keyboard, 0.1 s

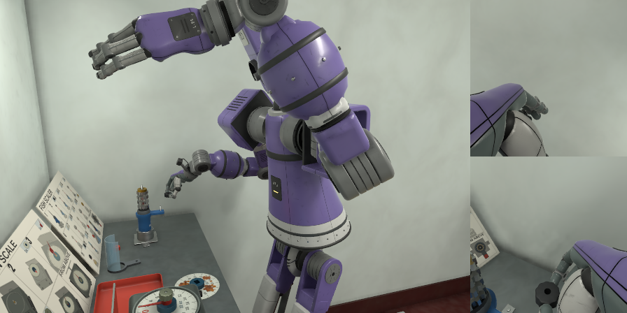R -279 494 1344, -44 87 -22, -46 -1 89, 15, tips 17 25 107, 17 66 108, 7 44 64, -10 43 57. L -166 -27 577, -69 40 60, 64 -3 76, 96, tips 15 12 123, 21 -106 124, 4 -106 125, -13 -107 122. Base. Camera 648, 0 24 97, 100 1 0

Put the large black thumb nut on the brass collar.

R> a10 r17 s8 q4 x15
